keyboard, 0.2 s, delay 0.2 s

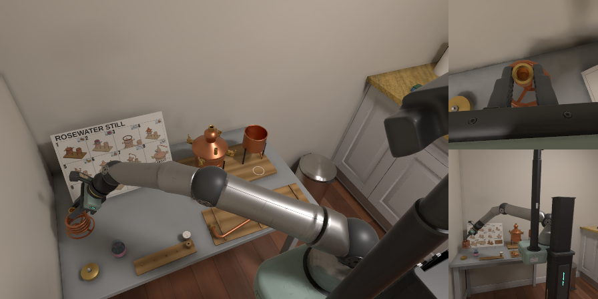R -428 879 552, -68 71 -20, -28 0 96, 24. Base. Camera 1038, 6 70 71, 100 -9 0

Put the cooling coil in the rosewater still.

> d37 r32 w24 e3 x23
